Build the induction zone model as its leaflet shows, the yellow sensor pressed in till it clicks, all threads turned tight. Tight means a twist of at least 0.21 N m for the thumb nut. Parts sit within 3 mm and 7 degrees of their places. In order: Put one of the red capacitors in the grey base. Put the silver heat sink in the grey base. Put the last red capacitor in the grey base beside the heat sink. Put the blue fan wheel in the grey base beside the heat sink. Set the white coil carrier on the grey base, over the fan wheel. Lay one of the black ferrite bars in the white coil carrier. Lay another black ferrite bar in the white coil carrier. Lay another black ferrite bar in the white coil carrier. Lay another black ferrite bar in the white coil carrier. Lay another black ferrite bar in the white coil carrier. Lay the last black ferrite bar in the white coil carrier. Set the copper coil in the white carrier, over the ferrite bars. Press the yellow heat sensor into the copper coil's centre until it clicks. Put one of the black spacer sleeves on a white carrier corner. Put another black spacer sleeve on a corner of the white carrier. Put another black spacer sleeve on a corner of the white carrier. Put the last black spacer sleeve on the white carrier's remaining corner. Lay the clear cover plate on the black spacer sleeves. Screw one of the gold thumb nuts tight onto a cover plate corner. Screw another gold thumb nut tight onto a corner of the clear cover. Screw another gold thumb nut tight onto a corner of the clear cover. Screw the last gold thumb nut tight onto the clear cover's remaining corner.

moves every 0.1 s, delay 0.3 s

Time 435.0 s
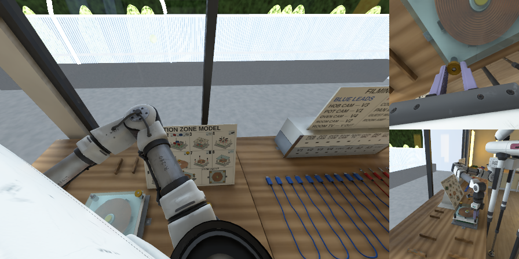C542 R401636261500600500597500476027e464562322

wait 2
R500500500500499500510
hold
R500500500500500500500
hold
R500500500500498500500
R500500501500480500500
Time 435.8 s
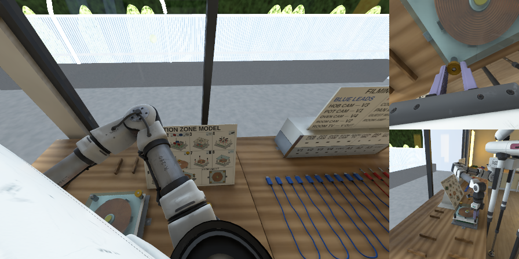C542 R401636260500600500597500476029e465562322

R500500501500457500500
R499500501500445500500
R499500500500442500500
R500501500499441500500
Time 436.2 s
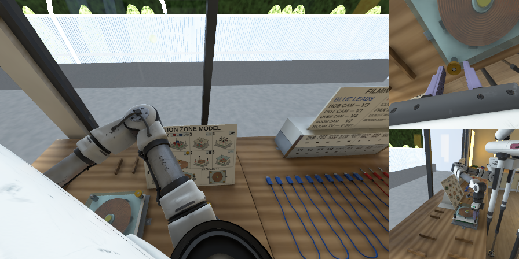C542 R401636261500600500600500496037e465563322

R500501500499441500500
R500500500499441500500
R500499500500441500500
R500500500500441500500
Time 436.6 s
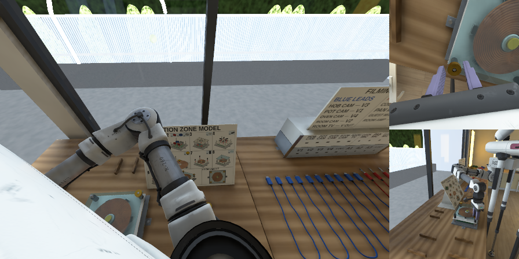C542 R401636261500600500568500573037e465566323

R500500500499441500500
R500500500499441500500
R500500500500441500500
R500500500500441500500
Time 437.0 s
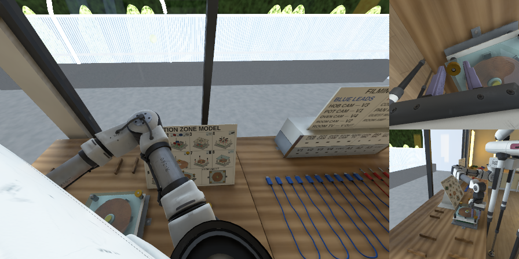C542 R401636261500600500487500599037e464569323

R500500500499441500500
R500500500499441500500
R500500500499441500500
R500500500500441500500
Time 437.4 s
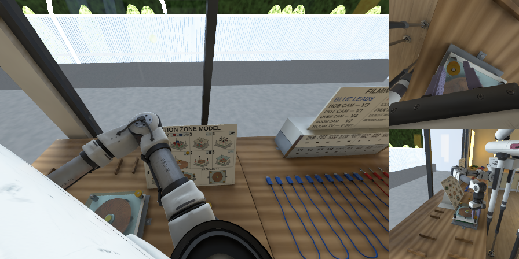C542 R401636261500600500410500545037e465571324

R500500500500442500500
R500500500499441500500
R500500500499441500500
R500500500500441500500
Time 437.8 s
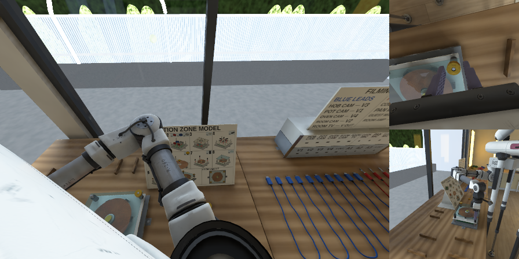C542 R401636261500600500408500460037e465572324

R500500500500441500500e499508500
R500500500500441500500
R500501500500443500485
R500500500500461500500
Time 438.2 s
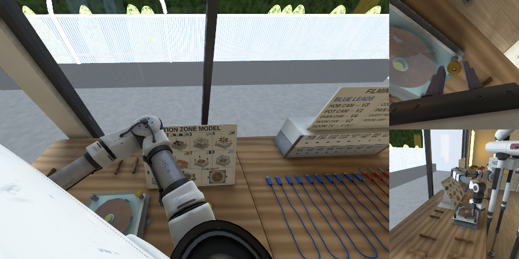C542 R401636261500600500461500408037e465574324

R500500500500484500500
hold
R500500501500501500500
R500500501500518500500
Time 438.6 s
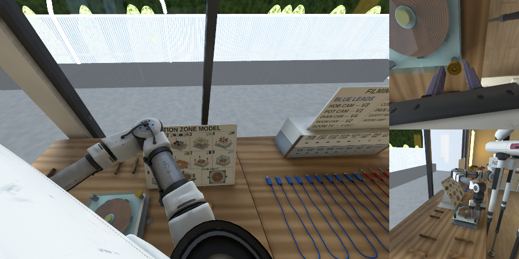C542 R401636261500600500527500404028e465576324

R500500501500540500493
R500500501501552500504
R500500501501555500500
R500500501501556500500
